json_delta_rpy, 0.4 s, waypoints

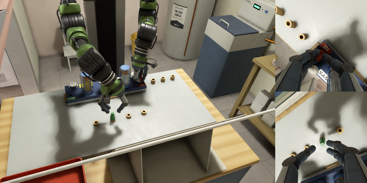R 631 -78 85, 0 0 -100, -35 -94 0, 28, tips 0 -23 146, 12 22 147, -12 21 147. L 443 89 74, -11 12 -99, 70 -69 -16, 4, tips 0 10 145, 12 -12 147, -12 -12 147. Base. Camera 1239 -172 722, -72 23 -66, 26 96 5

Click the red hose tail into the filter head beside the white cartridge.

{"right": {"position": {"x": -0.5, "y": -0.7, "z": -0.4}, "thumb": {"thumb_x": 0.0, "thumb_y": -0.5, "thumb_z": 0.2}, "index": {"index_x": 0.0, "index_y": -0.8, "index_z": -0.5}, "middle": {"middle_x": 0.0, "middle_y": 0.0, "middle_z": 0.2}}, "left": {"position": {"x": -2.2, "y": 1.2, "z": -18.0}, "rotation": {"roll": 0.0, "pitch": 0.1, "yaw": 0.0}, "grip": 0.00, "thumb": {"thumb_x": 0.0, "thumb_y": -5.6, "thumb_z": -1.9}, "index": {"index_x": 0.0, "index_y": 6.9, "index_z": -2.7}, "middle": {"middle_x": 0.0, "middle_y": 6.0, "middle_z": -2.1}}}
